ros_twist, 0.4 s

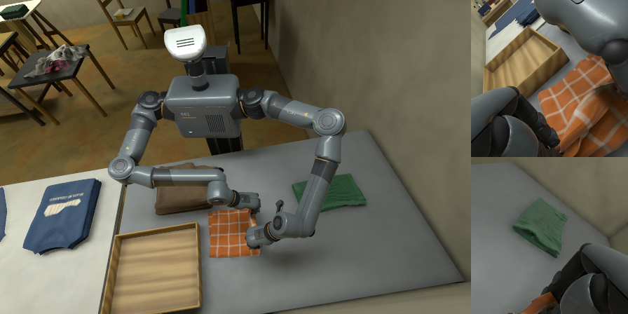R 396 199 114, -1 6 -100, -14 99 6, 0, tips 16 34 124, 24 50 125, 6 51 126, -13 48 121. L 533 228 116, 1 6 -100, -15 99 6, 0, tips 16 -36 125, 24 -51 125, 6 -51 126, -13 -48 121. Base. Camera 736 249 999, -55 -13 -82, -8 99 -10

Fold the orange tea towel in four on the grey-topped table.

right_twist: {linear: {x: 0.008, y: -0.065, z: 0.008}, angular: {x: 0.05, y: 0.02, z: 0.00}}
right_gripper: {position: 0.000}
right_thumb: {thumb_x: 0.000, thumb_y: 0.000, thumb_z: 0.000}
right_index: {index_x: 0.000, index_y: 0.000, index_z: 0.000}
right_middle: {middle_x: 0.000, middle_y: 0.000, middle_z: 0.000}
right_ring: {ring_x: 0.000, ring_y: 0.000, ring_z: 0.000}
left_twist: {linear: {x: 0.008, y: -0.064, z: 0.010}, angular: {x: 0.05, y: 0.01, z: 0.00}}
left_gripper: {position: 0.000}
left_thumb: {thumb_x: 0.000, thumb_y: 0.000, thumb_z: 0.000}
left_index: {index_x: 0.000, index_y: 0.000, index_z: 0.000}
left_middle: {middle_x: 0.000, middle_y: 0.000, middle_z: 0.000}
left_ring: {ring_x: 0.000, ring_y: 0.000, ring_z: 0.000}
cmd_vel: {linear: {x: 0.000, y: 0.000}, angular: {z: 0.000}}
